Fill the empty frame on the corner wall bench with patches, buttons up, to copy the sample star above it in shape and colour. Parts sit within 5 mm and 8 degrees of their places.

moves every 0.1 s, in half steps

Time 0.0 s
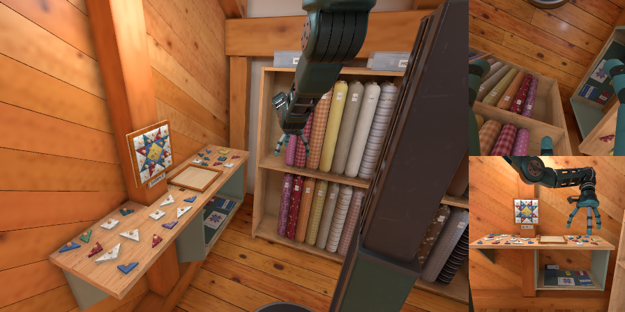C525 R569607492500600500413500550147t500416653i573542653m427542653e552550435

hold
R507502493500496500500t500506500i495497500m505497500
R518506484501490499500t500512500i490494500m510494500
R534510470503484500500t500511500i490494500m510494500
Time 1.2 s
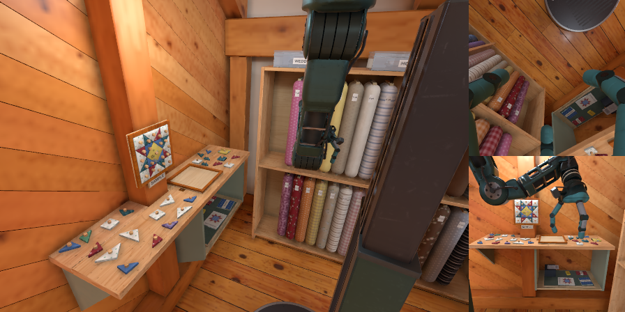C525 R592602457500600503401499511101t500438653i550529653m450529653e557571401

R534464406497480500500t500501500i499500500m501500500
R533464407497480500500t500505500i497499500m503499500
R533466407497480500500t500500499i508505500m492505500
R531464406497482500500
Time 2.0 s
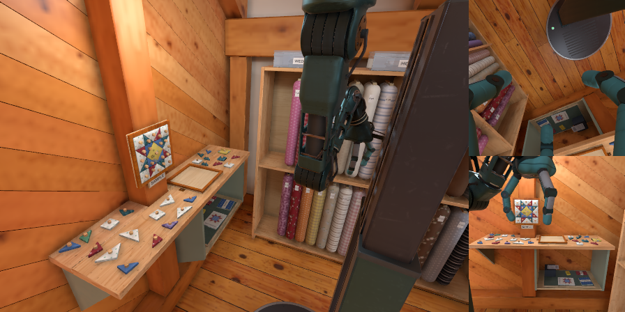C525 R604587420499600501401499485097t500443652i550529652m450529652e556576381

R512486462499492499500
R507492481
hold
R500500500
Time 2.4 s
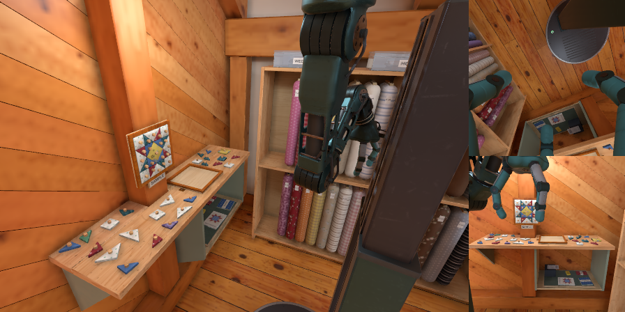C525 R605586416500600500402500482098t500443652i550529652m450529652e556576380

hold
Rt500502500i499499500m501499500
R499500508t500507500i494497500m506497500
R501500523t500513500i489494500m511494500
R506498543t500512500i489494500m511494500
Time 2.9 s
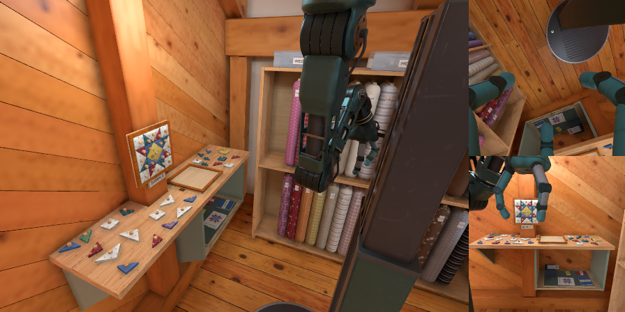C525 R605586418500600500402500482086t500449652i545526652m455526652e557576381

R507498563t500512500i490494500m510494500
R507496577501498499500t500503500i495497500m505497500
R508494584t500513497i483490496m517490496
R506490588t500502500i497498500m503498500
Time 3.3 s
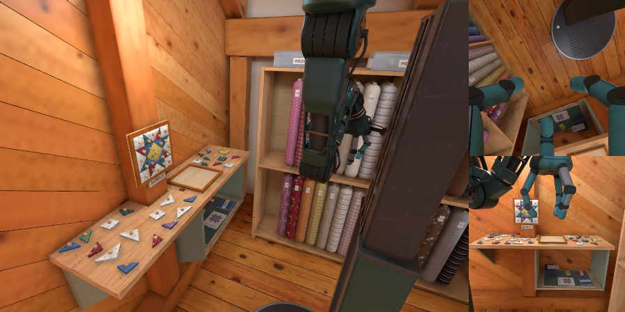C525 R607585433500600500402500481061t500460652i534519652m466519652e562574391

R504488590t500509499i490494498m510494498
R503488582t500496502i505503502m495503502
R503488570500502500500t500497501
R500488551
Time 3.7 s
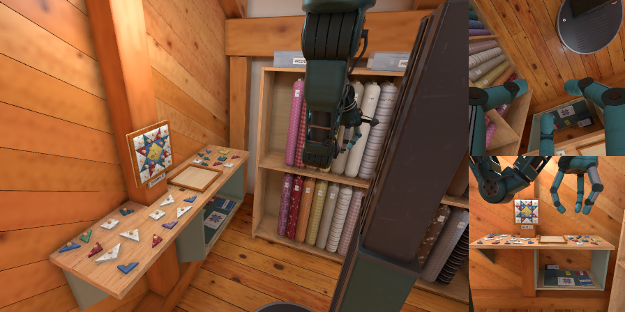C525 R608583450500600500402500482055t500463652i531518652m469518652e566569404

R499490533
R499492517
R500496506
hold
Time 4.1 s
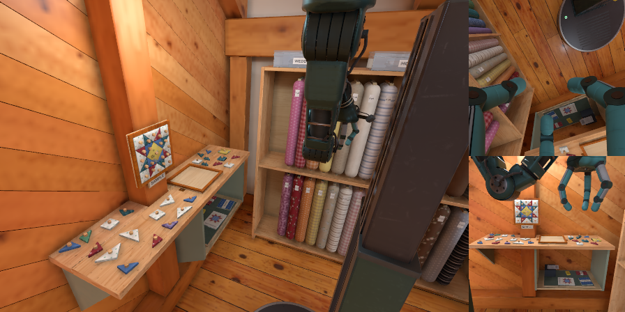C525 R608581455500600500402500482060t500461652i533519652m467519652e567567408

hold
B501500501
B508500507
B519500518
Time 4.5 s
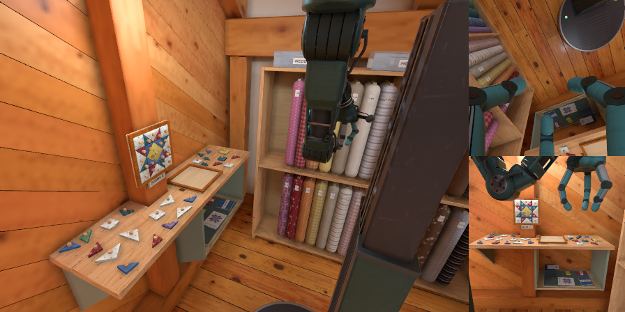C525 R607581455500600500402500482060t500461652i533519652m467519652e566567408

R494500502 B533501532
B545502544
B555503552
R487500503 B561503556
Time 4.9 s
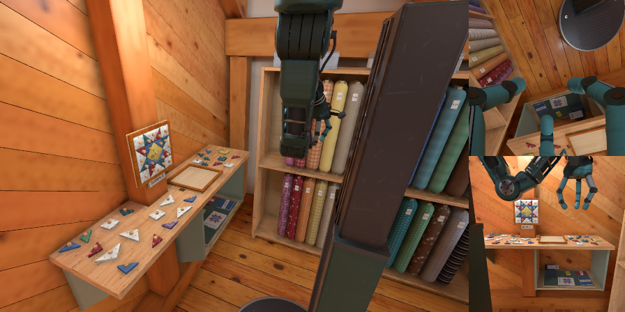C525 R580582467500600500404500470060t500461652i533519652m467519652e545567415

B565503560
B565504561
B562504560
B557503554
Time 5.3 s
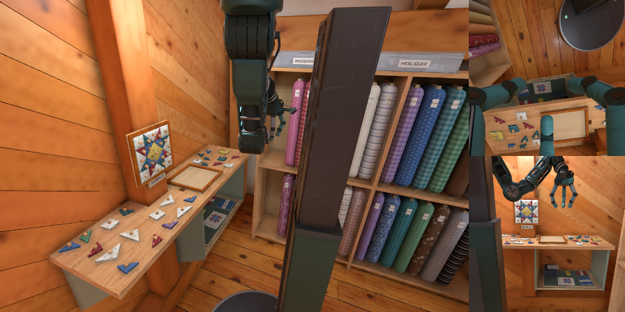C525 R536582479500600500411500454060t500461652i533519652m467519652e512567422

B549502545
B540502536
B528501526
B513501512
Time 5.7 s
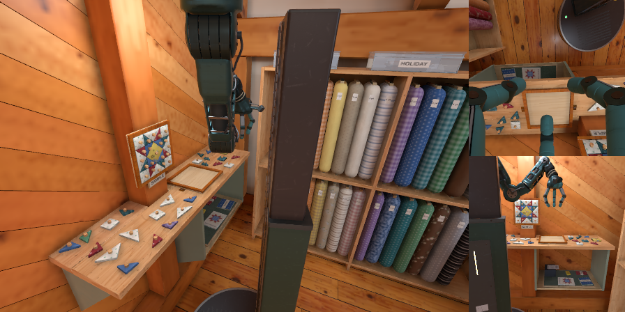C525 R507582483501600500417501444060t500461652i533519652m467519652e490567423

R513498499
hold
R508500501
hold
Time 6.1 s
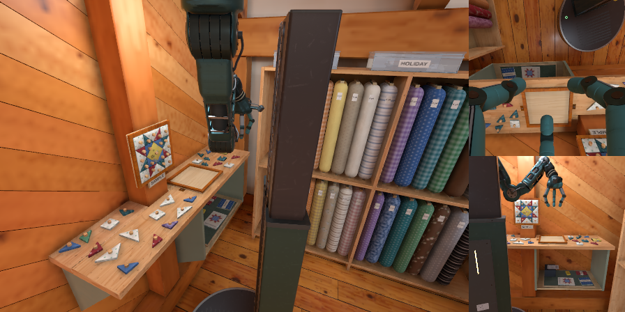C525 R508581483500600500417500444060t500461652i533519652m467519652e489567423

hold
hold
hold
hold
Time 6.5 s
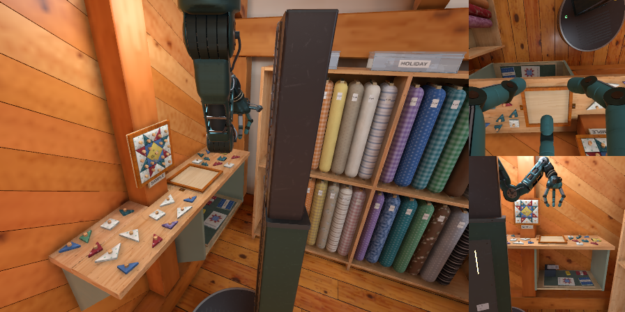C525 R506581483500600500417500444060t500461652i533519652m467519652e489567423

B500500500
R500504500
R497514500e500514500
R497528500e501530501
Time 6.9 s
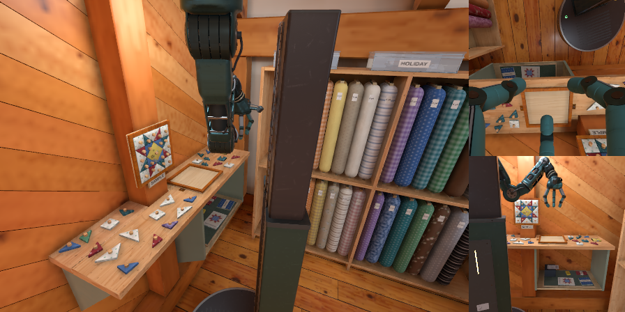C525 R507582483500600500417500444060t500461652i533519652m467519652e489568423

R500540500e501542501
R501548501e500546497
R501556499e499548493
R500550500e499546496
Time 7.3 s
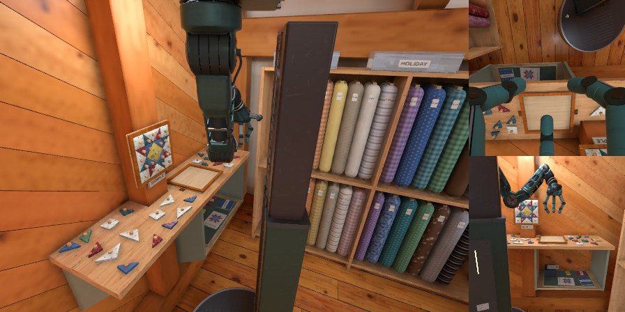C525 R507593483500600500417500444060t500461652i533519652m467519652e489578422

R499544499e500544500
R499544499e500544500
R499546499e499544499
R500540500e501542501
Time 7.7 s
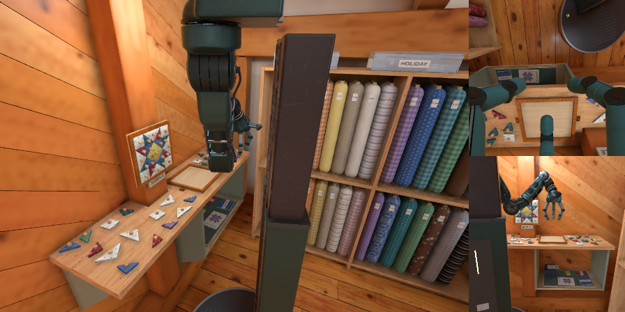C525 R507602483500600500417500444060t500461652i533519652m467519652e489587422

R500542500e501542501
R500540500e501542501
R500542500e500542500
R500540500e500542500
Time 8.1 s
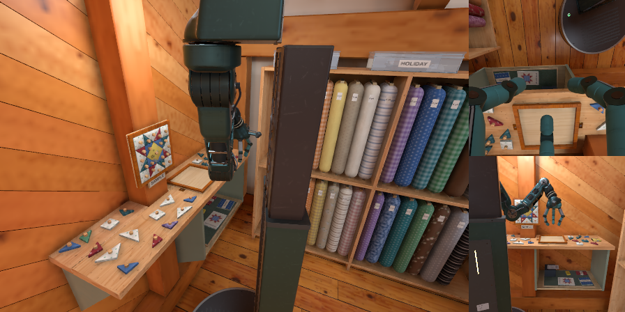C525 R507611483500600500417500444060t500461652i533519652m467519652e489596422

R500542500e500542500
R500538500e501542501
R500530500e501538507
R500516500e501526507
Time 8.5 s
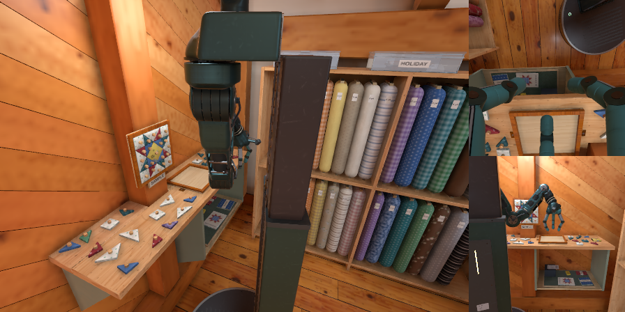C525 R507619483500600500417500444060t500461652i533519652m467519652e489604423

hold
hold
hold
hold
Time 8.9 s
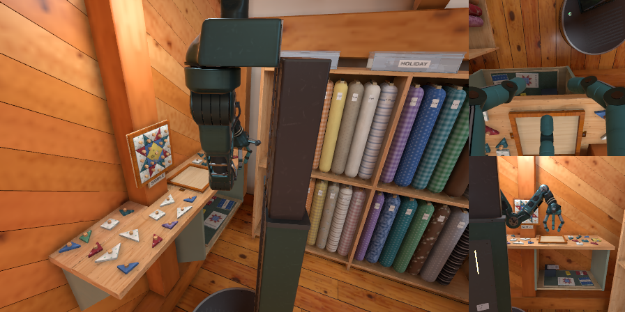C525 R507620483500600500417500444060t500461652i533519652m467519652e489605423

hold
R486506491500496500500t500505500i495497500m505497500
R469512480503492500500t500511500i490494500m510494500
R447516467503486500500t500512500i490494500m510494500
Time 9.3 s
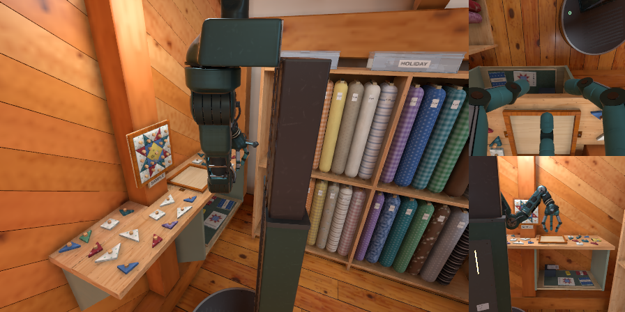C525 R503621480500600501419501441046t500469652i527516653m473516653e488607421

R432520456503482500500t500504499i495497498m505497498
R420522445504480502500t500512495i484491493m516491493
R413522441504478502500t500502499i497498499m503498499
R410522441503476503500t500510497i488493496m512493496
